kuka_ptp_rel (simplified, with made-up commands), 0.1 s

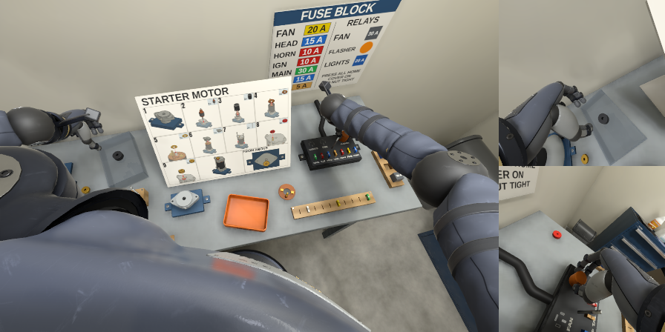R joints 64 1 -98 43 37 -78 115, 654 -105 55, 5 -3 -100, 58 -82 6, 19, tips 15 29 124, 27 64 125, 4 62 125, -10 43 55, -22 42 51. L joints 71 115 -113 120 25 -37 87, 275 574 160, 1 0 -100, -75 -66 0, 44, tips 15 -17 124, 23 -77 125, 6 -76 125, -10 -40 66, -21 -39 60. Torso joints 857. Base. Head 23 63. Camera 104 26 708, 42 17 -89, 39 -92 0

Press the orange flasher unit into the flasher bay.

R: PTP_REL {A1 -0.27, A2 -0.43, A3 0.01, A4 -1.06, A5 -0.07, A6 0.54, A7 -0.33}
R: GRIP(4.0)
L: PTP_REL {A1 -0.01, A2 -0.12, A3 0.08, A4 -0.01, A5 0.10, A6 -0.13, A7 -0.03}
L: GRIP(44.3)
